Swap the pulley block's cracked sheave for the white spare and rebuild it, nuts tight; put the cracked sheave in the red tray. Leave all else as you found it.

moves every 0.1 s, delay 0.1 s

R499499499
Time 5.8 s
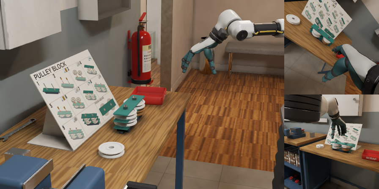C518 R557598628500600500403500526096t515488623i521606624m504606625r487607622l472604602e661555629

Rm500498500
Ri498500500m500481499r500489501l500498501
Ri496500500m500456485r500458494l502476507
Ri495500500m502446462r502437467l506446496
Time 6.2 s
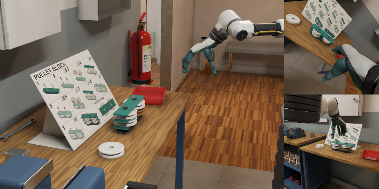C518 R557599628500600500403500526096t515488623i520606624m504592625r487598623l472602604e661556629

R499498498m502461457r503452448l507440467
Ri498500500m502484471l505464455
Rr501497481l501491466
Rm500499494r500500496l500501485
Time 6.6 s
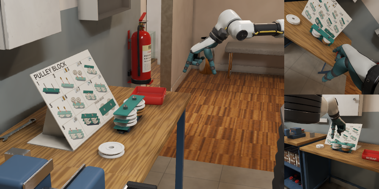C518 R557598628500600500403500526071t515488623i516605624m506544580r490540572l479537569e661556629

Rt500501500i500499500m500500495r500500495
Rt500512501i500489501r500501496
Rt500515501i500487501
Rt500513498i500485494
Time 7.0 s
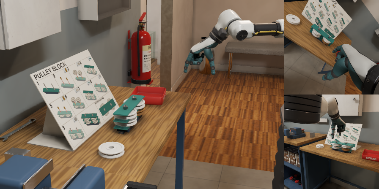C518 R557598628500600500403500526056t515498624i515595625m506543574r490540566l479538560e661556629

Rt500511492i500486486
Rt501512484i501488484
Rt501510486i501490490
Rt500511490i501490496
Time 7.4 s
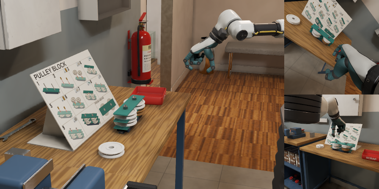C518 R557598628500600500403500526031t517514610i516577609m506543574r490540566l479538560e661556629

Rt501511496i501491499
Rt501506499
Rt500502500
hold
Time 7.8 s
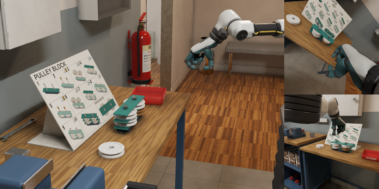C518 R557598628500600500403500526017t517523607i517568608m506543574r490540566l479538560e661556629

hold
Ri500498499
Rt501505499i501494498m500500498r500500498l500501498
Rt500502499i500498499m500501500r500500499l500501499
Rt501506498i501495498m500500498r500500498l500501498
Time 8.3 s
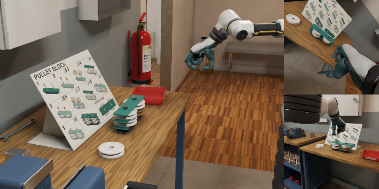C518 R557598628500600500403500526015t517524606i518566607m506543573r490540566l479539559e661556629

Rt500500501i499503501m500500501r500500501l500500501
hold
Rt500498501m500500502
hold
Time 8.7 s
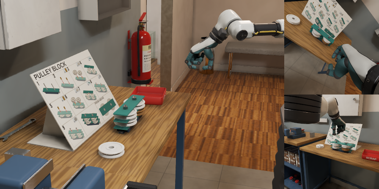C518 R557598628500600500403500526013t517527606i517567607m506543574r490540566l478539559e661556629

hold
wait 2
B503503500
B512511500
B524522500
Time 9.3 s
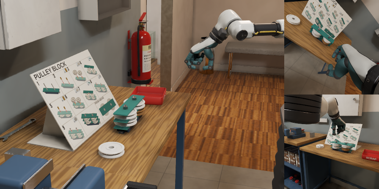C518 R556598627499600499403500526014t517526606i517567607m506543574r490540566l478539560e659556628

B534531500
B539537500
B541538500
Re499499500 B538536501
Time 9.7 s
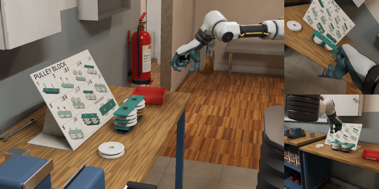C518 R539598617500600500403500526014t517526606i517567607m506543574r490540566l478539560e646556621

R500499502 B532529501
B521520500
B510509499
hold
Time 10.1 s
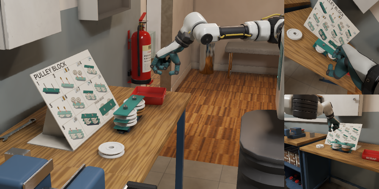C518 R522599610501600500403501526014t517526606i517567607m506543574r490540566l478539560e629555612

hold
hold
hold
hold
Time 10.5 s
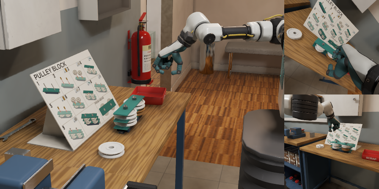C518 R525598611500600499403500526014t517526606i517567607m506543574r490540566l478539560e629555612

hold
hold
hold
hold
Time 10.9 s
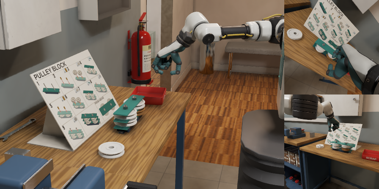C518 R524598610500600500403500526014t517526606i517567607m506543574r490540566l478539560e629555612

hold
R498486498e498504500
R497476500e493516498
R495477504501499500500e484544494
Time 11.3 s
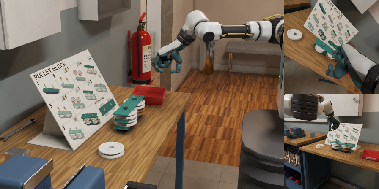C518 R524594611500600500403500526014t517526606i517567607m506543574r490540566l478539560e628558611

R492486506500497500500
R489491506500496500500
R488492507500495499500
R484502511500493499500
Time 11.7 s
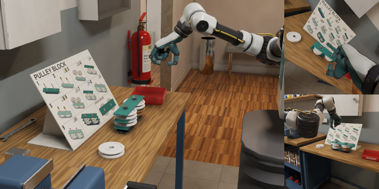C518 R520590614500600500402500521014t517526606i517567607m506543574r490540566l478539560e616578607

R476518518500489500500
R471532522501487500500
R469537524501487500500
R470537524501487500500
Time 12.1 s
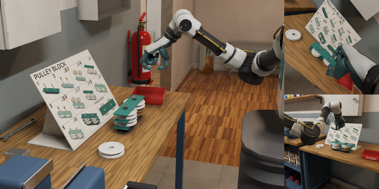C518 R511599621500600499400500507014t517526606i517567607m506543574r490540566l478539560e603589600

R471537525501487501500
R473535523501488501500
R474533523502489501500
R477529520502490501500
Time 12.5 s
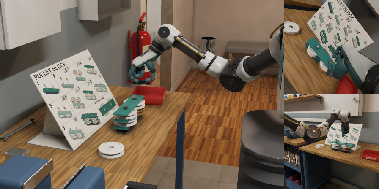C518 R497616632500600499401500486014t517526606i517567607m506543574r490540566l478539560e581591591

R482523516501492500500
R488516512501494500500
R495506506
hold
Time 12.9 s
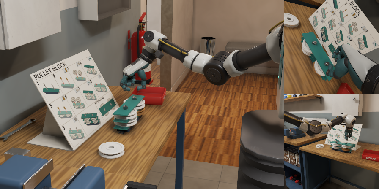C518 R491624637501600499403500477014t517526606i517567607m506543574r490540566l478539560e570584589

hold
hold
hold
R501499499
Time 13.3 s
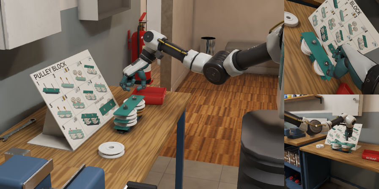C518 R491623637500600500403500477014t517526606i517567607m506543574r490540566l478539560e570584589

hold
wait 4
R502497498
R502496497
R502496497
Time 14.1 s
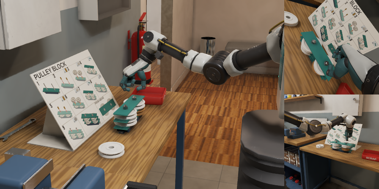C518 R492623637500600500403500477014t517526606i517567607m506543574r490540566l478539560e570585589

hold
hold
hold
R500507507
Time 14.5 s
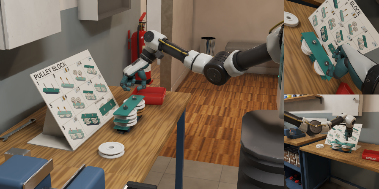C518 R492623637500600500403500477014t517526606i517567607m506543574r490540566l478539560e570585589

R500516513
R500521511
R502518505
R509511497
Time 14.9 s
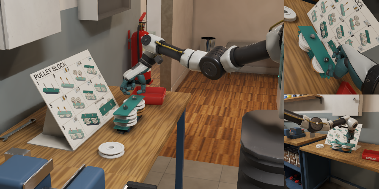C518 R491631641500600500403500477014t517526606i517567607m506543574r490540566l478539560e566579589

R517503490
R515499481
R506497475
R494500474i501494498
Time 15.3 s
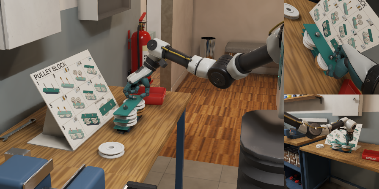C518 R495632636500600500403500478016t517526606i517571609m506543574r490540566l478539560e576591589

R485498485i501494499
R480497502i500499500
R484498515
R497498521
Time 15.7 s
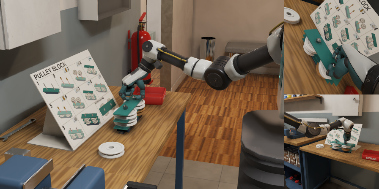C518 R490632634501600500403500477015t519525607i517567608m506543574r490540566l478539560e570589586

R507497521t495503499
R516498514501500501500t494504498
R520499499t498502499
R517498483
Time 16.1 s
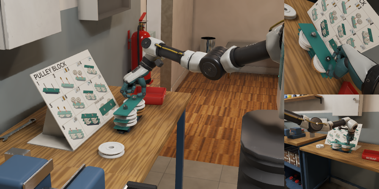C518 R494633641500600500403500478014t517527606i517567608m506543574r490540566l478539560e570584589

R509496473
R497498473t500499500
R487498483i501495498
R480498500
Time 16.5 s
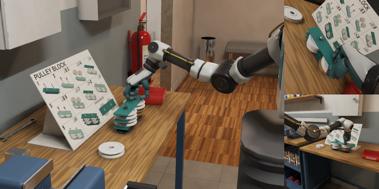C518 R493632632500600500403500478014t517526606i517568608m506543574r490540566l478539560e575592587

R482499514i500499500
R494498521i500501500
R505497521
R514497515t494504499
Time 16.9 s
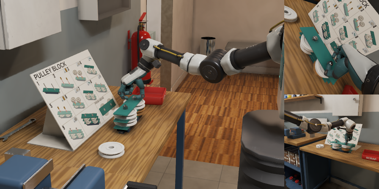C518 R490632638500600500403500478017t520524607i517567607m506543574r490540566l478539560e566583587

R520498500
R519498486t500501500
R511497475
R499498473i500497499
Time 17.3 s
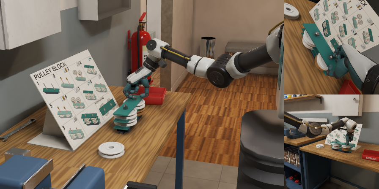C518 R495632637500600500403500478016t517527606i516573609m506543574r490540566l478539560e576590589

R488499481t500499500i501494499
R481498496
R482498511i500499500
R491498519
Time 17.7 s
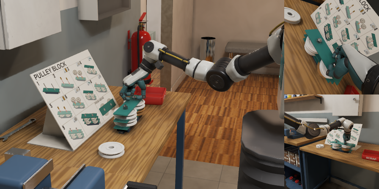C518 R490633634500600500403500477016t519525607i517567608m506543574r490540566l478539560e569587586

R503497522
R512497517t495504499
R519498504t497503499
R520498489t499501500
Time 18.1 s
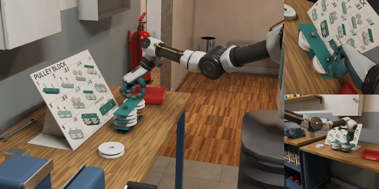C518 R493632641500600500403500478014t517527606i517567608m506543574r490540566l478539560e569583589

R513497476
R502497473
R490499478
R482498493
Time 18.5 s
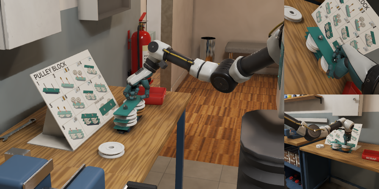C518 R494632633500600500403500478014t517527607i517568608m506543574r490540566l478539560e576592588

R481499509
R489499518
R501497521
R511497519
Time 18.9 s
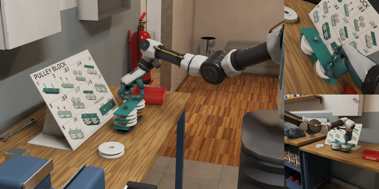C518 R490632638500600500403500478016t520524608i517567608m506543574r490540566l478539560e566581588

R517498506t496503498
R520498492t499501499
R514497478t501500500
R504497474
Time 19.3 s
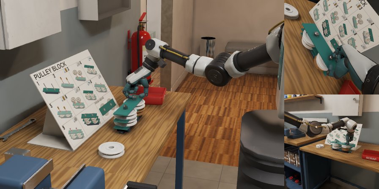C518 R495632638500600501402500478016t516527606i516572609m506543574r490540566l478539560e575589589

R493499477
R484498490
R481498506
R486499517
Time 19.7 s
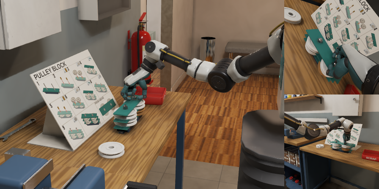C518 R491632633500600500403500478014t517527606i517567608m506543574r490540566l478539560e573591587

R499498521
R509497520t495502499
R516498509t494503498
R520498495t498501499
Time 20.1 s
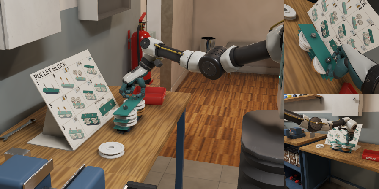C518 R491632641500600500403500478014t518526607i517567608m506543574r490540566l478539560e565580588

R516498480
R507497474t501500500
R495499475
R485498485i501496499
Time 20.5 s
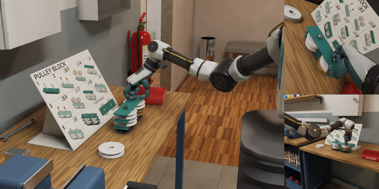C518 R495632634500600500403500478014t517527606i517568608m506543574r490540566l478539560e576592588

R485498493i500499500
R493498498
hold
hold
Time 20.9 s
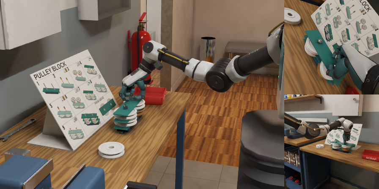C518 R491632632500600500403500478014t517527606i517567608m506543574r490540566l478539560e572590586

hold
R496498508
R492498517
R497497521
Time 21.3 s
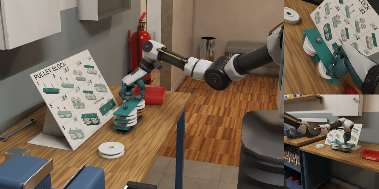C518 R490632635501600499403500478015t521525607i517567608m506543574r490540566l478539560e568585587

R507497520t496501500
R515498510t495502499
R520499497
R517498482
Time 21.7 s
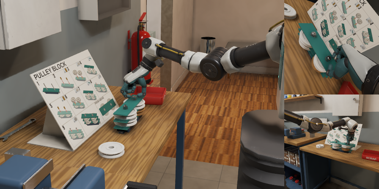C518 R494633640500600500403500478014t517526606i517567608m506543574r490540566l478539560e571585589

R508496474
R495499473t501500500
R485498484i501495498
R481498501i500499499
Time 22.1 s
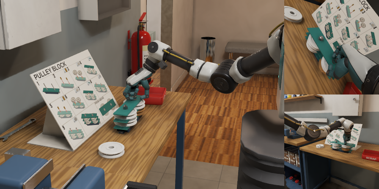C518 R494632633500600500403500478015t517526606i517568608m506543574r490540566l478539560e576592588

R484498515
R495499521
R506497521
R514497513t494504499
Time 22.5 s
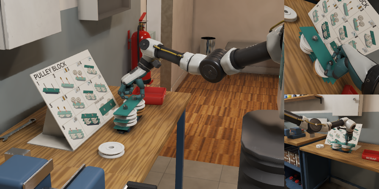C518 R490632640500600500403500478015t519525607i517567607m506543574r490540566l478539560e565580588

R520498499
R518498484t499500500
R510497474
R498498473
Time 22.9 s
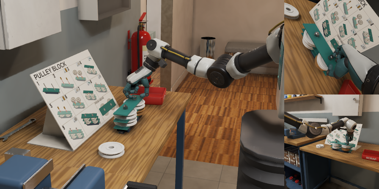C518 R495632638500600501402500478016t517527607i516572609m506543574r490540566l478539560e574588590

R487499482t501500500i501495499
R481498498
R483499513
R493498520
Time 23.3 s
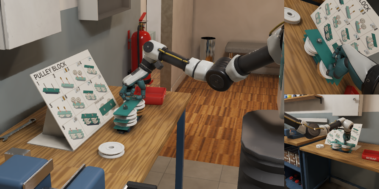C518 R490632634500600500403500478014t517526607i517567608m506543574r490540566l478539560e572590586

R505497521i500501500
R513497516t495505499
R519498502t497503499
R519498487t499501500
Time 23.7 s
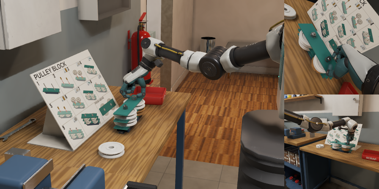C518 R492632641500600500403500478014t517526607i517568608m506543574r490540566l478539560e566580589

R512498475
R501498474t501499500
R489499480i501494499
R482497495
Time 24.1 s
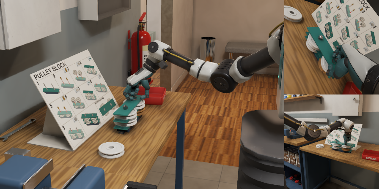C518 R494632633500600500403500478014t517526606i517568608m506543574r490540566l478539560e575592587

R482498510i500499500
R490498519
R502498521
R511497517t495503499
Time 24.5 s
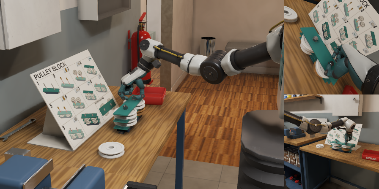C518 R490632639500600500403500478016t520524607i517567608m506543574r490540566l478539560e565581588

R518498504t496503499
R520498490t499501500
R514498478
R503497474
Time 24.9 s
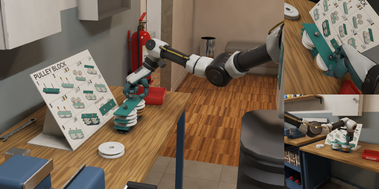C518 R495632639500600501402500478015t517527607i517571609m506543574r490540566l478539560e572586589

R492499477
R483498491i500497499
R481498507
R487498517i500500499
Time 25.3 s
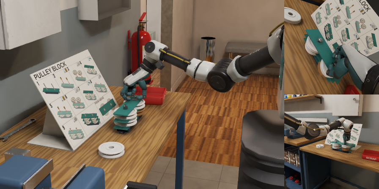C518 R490632634500600500403500477014t517526607i517567608m506543574r490540566l478539560e569588586

R500498521i500501500
R510497520t495503499
R517498508t495503498
R520498494t499501499
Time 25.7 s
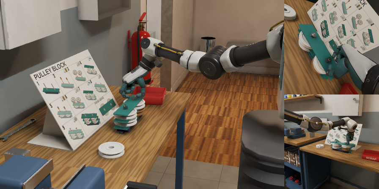C518 R491632641500600500403500478015t517526607i517568608m506543574r490540566l478539560e565580588

R515498479
R506497473
R494499475t501499500i501495498
R484498488i501496499
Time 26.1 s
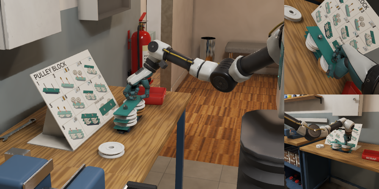C518 R495632633500600500403500478014t517527606i517568608m506543574r490540566l478539560e576592588

R480498505i500499500
R485498516
R498498521
R508497521t495502500
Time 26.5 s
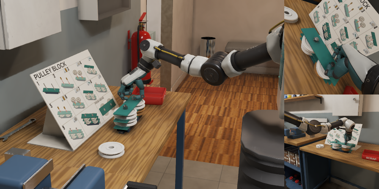C518 R490632637500600500403500478017t522523607i517567608m506543574r490540566l478539560e566582587

R516498511t494504499
R520498496t498502500
R517498482t500501500
R508496474t501500500
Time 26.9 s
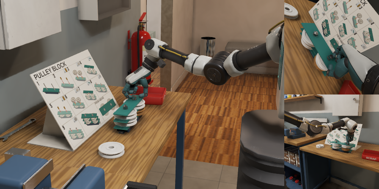C518 R495632640500600500403500478015t516527607i517569608m506543574r490540566l478539560e571585589

R496499474
R486498484t500499500i501495498
R484498493
Ri500499500
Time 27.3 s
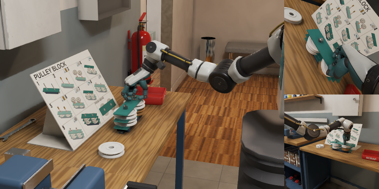C518 R492632632500600500403500478014t517526606i517567607m506543574r490540566l478539560e574592587

Ri500501501
hold
hold
R496497508
